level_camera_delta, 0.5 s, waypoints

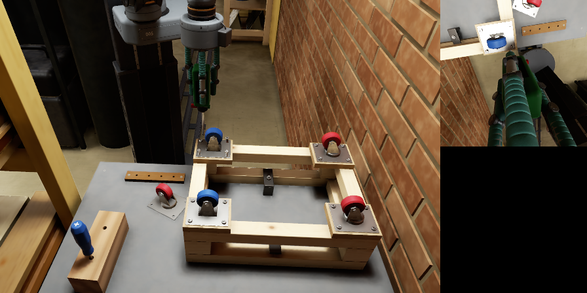R -40 459 757, -1 100 -3, -85 -2 -53, 48. Base. Camera 775, 1 65 76, 100 -1 0

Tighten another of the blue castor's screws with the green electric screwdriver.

R568494496500502500491 B499500501
